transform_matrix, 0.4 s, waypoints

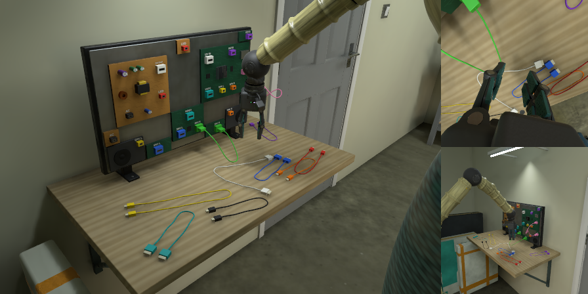R 798 -146 118, 7 -3 -100, -68 -73 -2, 47. Camera 14 575 589, 71 -54 -45, -60 -80 1
matrix: 0.731 -0.679 0.067 0.798 -0.678 -0.734 -0.033 -0.146 0.072 -0.021 -0.997 0.118; gripper: 0.047

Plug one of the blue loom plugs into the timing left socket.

matrix: 0.321 -0.946 0.033 0.752 -0.944 -0.323 -0.063 -0.212 0.070 -0.011 -0.997 0.075
